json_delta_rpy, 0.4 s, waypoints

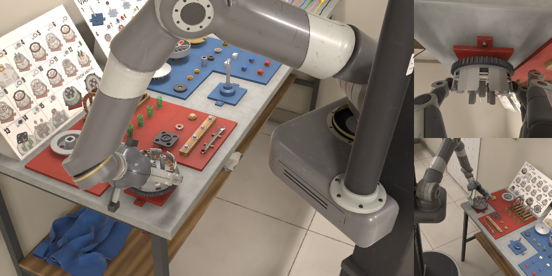R 427 292 66, 39 -65 -66, 87 50 2, 118, tips 0 -74 176, 30 103 174, 0 68 178, -30 95 176. Base. Camera -388 689 862, 65 -45 -61, -57 -82 1

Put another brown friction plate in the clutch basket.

{"arm": {"position": {"x": 0.0, "y": -0.1, "z": 0.1}, "grip": 0.85, "thumb": {"thumb_x": 0.0, "thumb_y": -4.5, "thumb_z": -0.1}, "index": {"index_x": 0.0, "index_y": 12.8, "index_z": -9.1}, "middle": {"middle_x": 0.0, "middle_y": 8.4, "middle_z": 0.0}, "ring": {"ring_x": 0.0, "ring_y": 15.0, "ring_z": -8.0}}}
